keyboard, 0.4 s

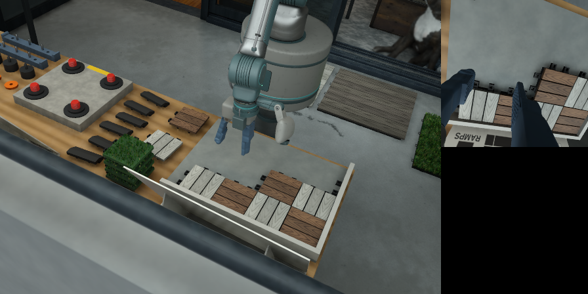R 133 806 857, 8 100 -4, 87 -9 -48, 66. Base. Camera 919, 6 68 73, 100 -8 0

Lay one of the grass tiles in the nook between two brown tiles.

> a93 r13 w8
